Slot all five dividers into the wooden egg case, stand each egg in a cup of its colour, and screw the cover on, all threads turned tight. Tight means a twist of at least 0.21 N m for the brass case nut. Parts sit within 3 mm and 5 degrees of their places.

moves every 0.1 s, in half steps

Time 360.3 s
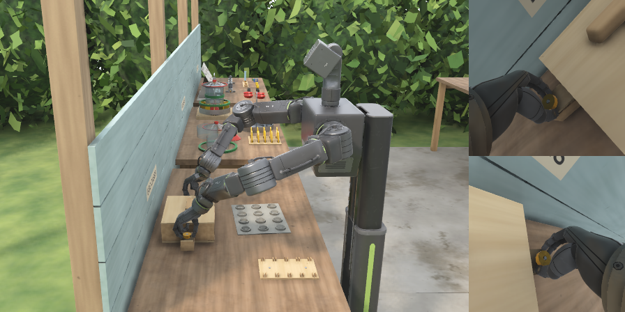C518 R453704730500600500422500562031t513517604i520561606m505561605r492533556l482533550e510624771 L458705646502600500600498504030t512482604i519440605m505440605r492466551l482467547e518627588

L500496500500400503500t500495500i501499500m500504500
L501496502498436504500m500504500l500500503
L503498500497496503500t500501500m500505500r500500501
L502498499498552501500t501495499i500502500m500502499e508482478
L502498499500592500500t503478493i499510498m500510496r500500498l500500498
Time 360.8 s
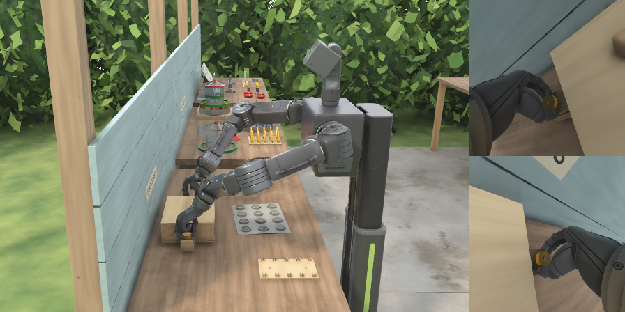C518 R453704730500600500421500562031t513517604i520561606m505561605r492533556l482533550e510624771 L457704646501600500598499522026t513481604i520440605m505443605r491466555l482467550e515629593

L503498497500612500500t505463483i498518495m500516492l501500498
L504498499500622500500t505458478i498519493m499519491r500500497e517450460
L502498499501624502500t503465484i498515495m499517493l501500498
L500496500503598503500t500485496i499506499m500507498r500499500l500500499e498450494
L497494500503564503500t499502500i499500500m502500500r500500501l499500501
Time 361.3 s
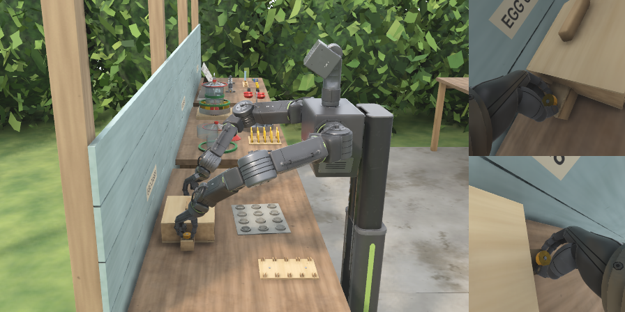C518 R453704730500600500421500562031t513518604i520561606m505561605r492533556l482533550e510624771 L458705646501600499586499449022t515477604i520443605m503443605r492466553l482467548e517620586

L497494500503532503500t499503500i500499500m502499500
Lt498502500i500499500m501498500e497494505
Lm501499500
hold
hold
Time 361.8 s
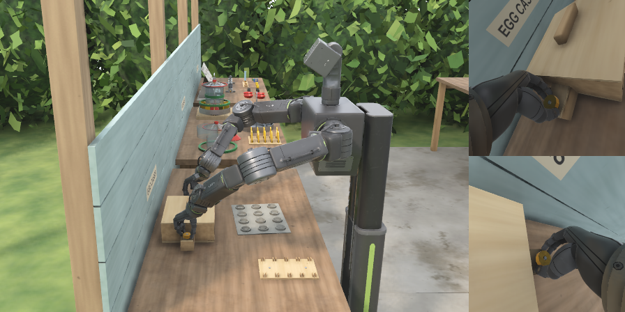C518 R453704730500600500421500562031t513517604i520561606m505561605r492533556l482533550e510624770 L457704646500600500581500441027t514482604i520442605m505442605r492466553l481467549e517618586

Lt499498499
L503500500500498500500t499497499
L506502501499478498500
R503498500500498500500 L504500502499448498500
R501498502500466500500 L503498500500424500500t499497500
R501498502500426500500 L500498500500410503500e502552512
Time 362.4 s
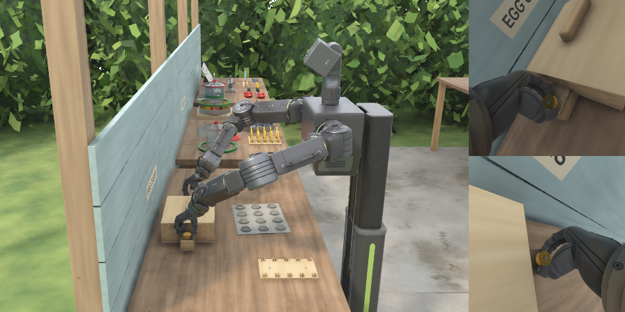C518 R453704730500600500419500559031t513517604i520561606m505561605r492533556l482533550e511623771 L458705646502600499591498459026t513480604i520442605m505441605r492466553l481467549e519623585

R501498502500390500500 L499496498500404503500
R504498502500374500500m500501500e536470559 L500496500500404503500
R506498501498400501500 L501498502500428503500
Ri500498500m500498500 L503500500500460503500t500499500r500500502l501500501
R504498499498478501500i500494500m500495500 L504500499500488503500t500501500i500504500m500504500
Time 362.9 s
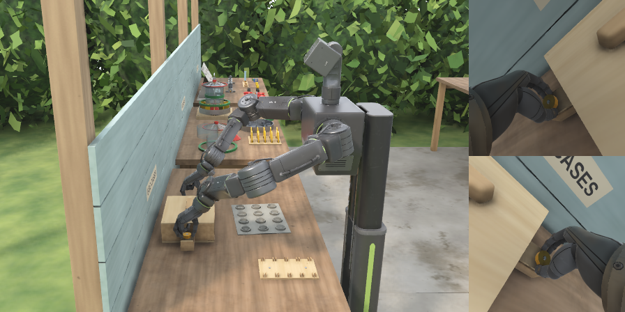C518 R453704730500600500400500497031t513517604i520560606m505561605r492533556l482533550e516619781 L458704646501600500599499512027t512480604i520442605m505441605r492466554l481467549e517629589

R503498497m500495500 L503500497500502500500
R503498497500504500500i500494500m500495500 L503500497500506500500i500499500m500499500
R503498497500506500500t500503499i500498499m500499499 L503500497500508500500t501488498i499503499m500504498r500500499
R504498499500518500500t501514497i499494498m500494498r500501498l500500499 L504498499500518500500t502475493i498510497m500510496r500500497l500500498
R504498499500532500500t502526492i498488496m499488495r500500497l500500498 L504498499500530500500t503470489i498514496m499513495l501500498
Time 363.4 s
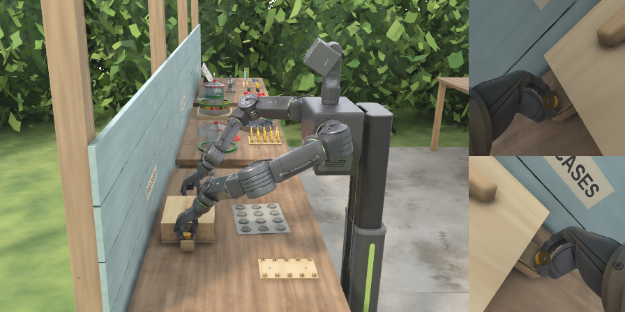C518 R453704730500600500400500499024t513520604i520556605m505557605r492534555l482533550e516619781 L458705646500600500600500508023t513478604i520443605m505443604r492466554l482467549e518629588

R504498499501542502500t504533486i497482493m499483492 L502498499500542500500m499513495
R502498499501548502500t504531487r500500498l501500498e484508477 L502498499500548500500t503471488i498516495m499515494r500500498l501499498
R502498499501548502500t505531487i498481493m500482492r500500498l501501498 L502498499500548500500t502471488r500500498e503480487
R502498499500544500500r500500498 L500498500500544500500t501469486i498518494r500500498l500500498
R503498500500538500500t506532486r500500498l500500498 L500498500501538502500t500468486m501514494r500500498l500500498
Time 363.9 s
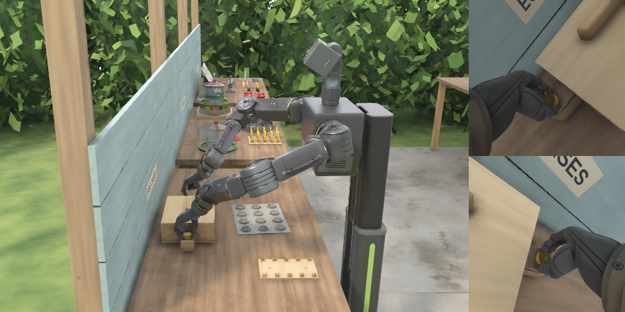C518 R454704730500600500404500528021t510522604i521554605m506556605r492534552l483534547e514621777 L458705646501600500598499479021t516477604i520443605m503445604r492466551l483467546e519626585

R503498500500532500500t507532486r500500498l500500498 L503498500501532502500t499468485r500500498
R503498500500528500500 L503498500501526502500r500500498l500500498
R503498500500524500500t510532486r500500498l500500498 L503498500500524500500
R503498500500522500500 L501498502500522500500
R503498500500520500500 L501498502500520500500t498468485r500499499l500499499
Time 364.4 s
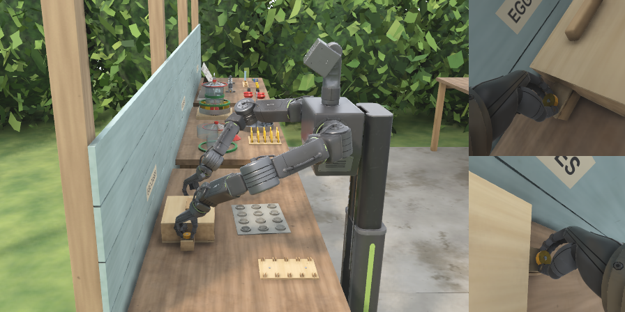C518 R454704730500600500411500546021t510522604i522554605m507557605r492533549l482533544e512623774 L458705646500600500592500461021t515477604i521444605m504444604r492466549l482467544e519624584

R502498499500520500500t510532485m497481491r499501499l500501499 L501498502500520500500
R502498499500520500500 L503498500500520500500
R502498499500518500500 L502498499500520500500
R502498499500518500500t507528489i496484494m501486494 L502498499500518500500t501472489i497513496m500513495r500499499l500499500
R502498499500514500500t502512497i498493498m501495498 L502498499500514500500t500488497i499506499m500506498
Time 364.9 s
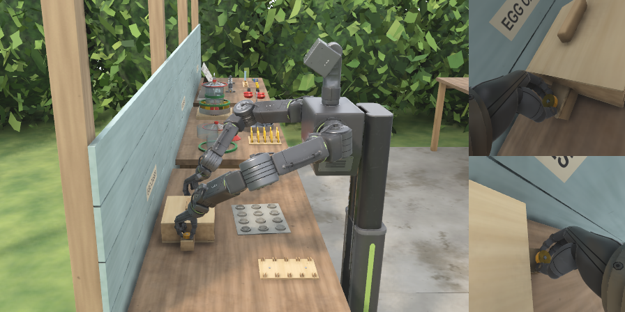C518 R454704730500600500417500556020t513522604i522554605m503554605r491534548l482534543e511624772 L458705646501600500587499450021t512477604i521444605m504444605r492465548l482466543e519621585

Rt499500500i501500500m501501500 Lt500501500i500499500m500500499r500501500l500501500
Rt499499500i500501500m500502500 Lt500501500m500499500r500501501l500501500
Rt500499500i500501500m500502500 Lt499501500i500498500m500498500
Rt500499500i500502500m500502500 Lt499501499m500498500
Rt500496500i500504500m500504500r500500501l500500501 Lt499503500i500497500m500496500
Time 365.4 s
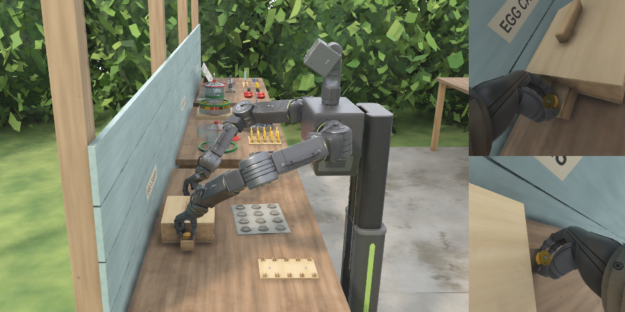C518 R454704730500600500420500560026t512519604i522557605m504559605r491534548l482534543e511624771 L458705646501600500584499446027t512481604i521441605m504441605r492466548l481466543e519621585

Rt501497500i499505500m501504500r500499502 Lm500497500
Rt501498500i498503500m501502500r500499505l500499504 Lt500503500m500499500l500500501
R503498500t501500500r500500504l500499503 Lt501501500i499500500r500501502l501501503
Rt500501500r500500503 Li499500500m501501500r500501505
Rr500500502l501499502 Lt501499500m501500500l501501505
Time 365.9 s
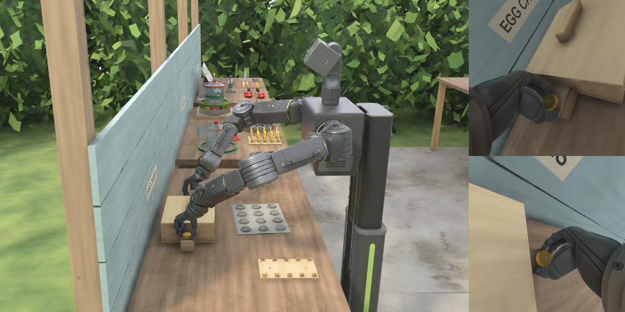C518 R454704730500600500420500560032t513517604i520561605m505561605r491533553l482533547e511624771 L458705646501600500584499446031t512483604i520440605m505439605r492467551l482467546e519621585

Rl501499502 Lt500499500
Rr500500502l501499502 Lr500500502
hold
Rl500500501 Li500499500r500500502l500500501
hold
R503498500500498500500 L503498500500498500500
R502498499500474500500 L503500500500474500500e501516502
R500498500500440500500e517480533 L503500500500440500500
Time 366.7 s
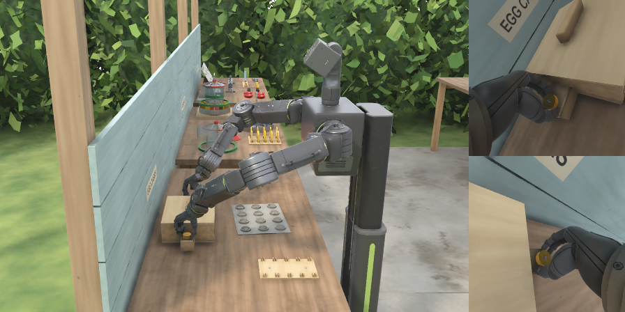C518 R454704730500600500418500557031t512517604i520561605m505561605r491533555l482532550e511624772 L458705646501600500586499449031t513483604i520439605m505439605r492467555l482467550e519621585

R501498502500412500500 L501498502498412501500
R504498502500396500500 L500498500500396503500
R504498502500390500500e529472548 L500498500500390503500e483544542
R503500500498386501500 L500498500500388503500
R503500500498386501500e520476530 L501498502500388503500e466522569
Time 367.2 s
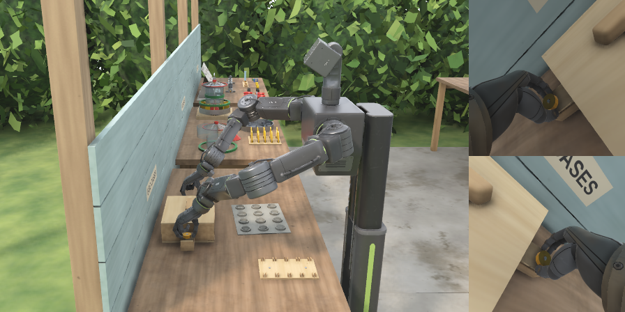C518 R454704730501600501400501503031t512517604i520561605m505561605r491533555l482532550e516619781 L458705646501600500600499503031t512483604i520439605m505439605r492467555l482467550e518630589

R506500501498388501500e510476515 L503498500498390501500e455500584
R503496500497418503500e502484506 L503498500498418501500e461480569
Rt500501500i500498500m501499500 L501496502498454501500t500499500i500501500m500501500
R499496498498486504500t500504500i500495500m501495500 L500496500498484501500t500495500i499500500m500504500e482476528
Ri500494500 L502496499498500501500
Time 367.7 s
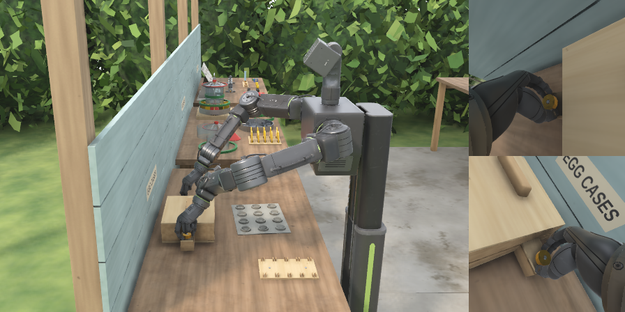C518 R453704730500600500415500448029t513518604i520559605m506560605r491533555l482532550e518616783 L457705646500600500583499557029t513481604i520439605m505440605r492467555l482467550e512628599

R503496497500506500500t500504500i500494500m500495500 Lt500499500m500504500e492480509
R503498497500508500500t500499500m499500500 L503498497500508500500t500498500i500501500m500501500
R504498499500518500500t501511498i499495498m499495498 L502498499500518500500t501486497i500507499m500506498r500499499l500500499
R504498499500530500500t503524492i498489496m499489495r500501498l500501498 L503498497500530500500t502481495i500509498m500508497r500500497l501500498
R504498499500542500500t504529489i498487495m500487494r500500497l501500498 L502498499500542500500t501484496i500506499m500507498
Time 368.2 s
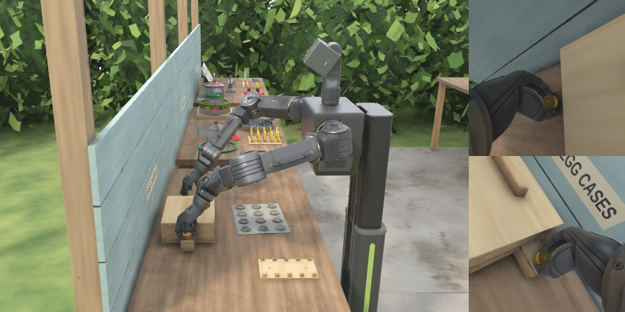C518 R454704730500600500411500455023t512521604i520556605m505557605r491534555l482533549e519619784 L458705646500600500587500550024t513479604i520443605m505443605r492466554l482467549e511625599

R502498499500548500500t504523492i498488496m500488496l501501498 L502498499500548500500t501481494i499507499m500510497l501500498
R500496497501548502500t505525491i497486495m500486495r500500498l501501498 L502498499500548500500t500478492i499508498m500511496r500500498l500500498
R500496500501544502500t506528489i497484495m499484494r500500498 L502498499500544500500t500474490i499510497m500513495r500500498l500500498
R500498500501538502500t507531487i497483494m499483493r500500498l500500498 L502498499500538500500t499471488i499512496m499514494r500500498l500500498e508486481
R500498500500534500500t508533486i497483494r500500498l500500498 L502498499500534500500t499469486i498513496m499516493r500500498l500500498
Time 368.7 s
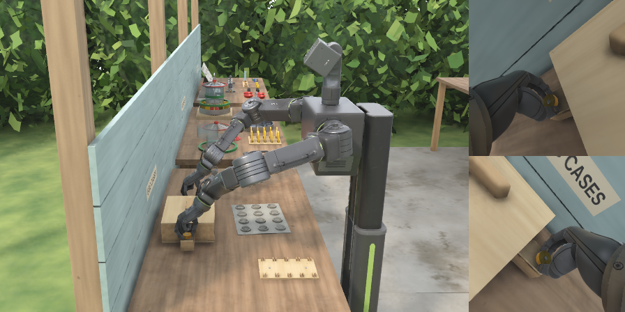C518 R454704730500600500401500484021t510522604i521554605m504556605r492534551l482534546e520624784 L458705646500600500598500522022t516478604i520444605m505443605r492467551l483467546e514623593

R502496499500528500500r500500498 L502498499500528500500t498467485i498514496r500500498
R503498500500524500500t508533485r500501498l500500498 L500496500500524500500l500499498
R503498500500522500500 L500498500500522500500r499499498
R503498500500520500500 L500498500500520500500
R501498502500520500500 L502498499501520502500
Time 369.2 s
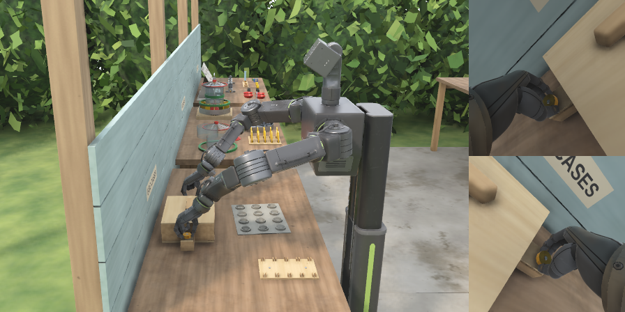C518 R454704730500600500400500501020t509522604i521554605m504557605r492534548l482534543e519626783 L458704646501600500600499505021t517477604i519444605m504444605r492466548l482466544e515621591

R501498502500520500500t510532485m500483492r500501499l500501500 L502498499501520502500t496468485i499514495r500499499l500499499
R501498502500520500500 L502498499500520500500
R503498500500520500500t509528489i497485495m500485494 L502498499500520500500t496472488i499512496m501513494
R503498500501516502500t504513497i498494498m500494498 L502498499500516500500t497488497i499505499m501506498
Rt499500500i500501500m500501500r500499501l500499500e492496491 Lt500501500i499500500m499500500r500501501l500501501
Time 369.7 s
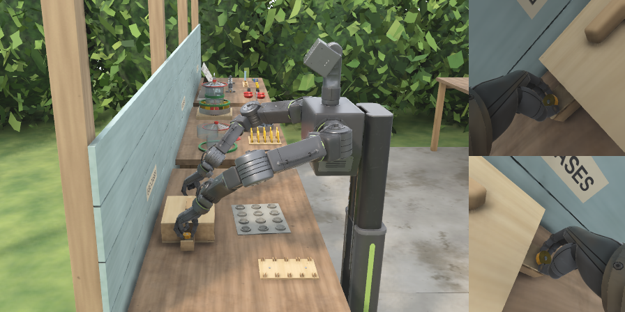C518 R454704730500600500401500513021t509522604i521555605m505557605r492535548l482534543e519627782 L458704646500600500600500493021t518478604i520443605m505444605r492465547l482465543e516621589

Rt500499500 Li500499500m499499500
R501498502500502500500t501499500i500502500m500501500 L502498499t499501500i500498500m499498500
Rt501498500i500502500m500502500 Lt499501500i500498500m500497500
Rt501496500i500504500m500504500 Lt499503500i500497500m500497500
Rt503496500i499504500r500500502l501499502 Li500498500
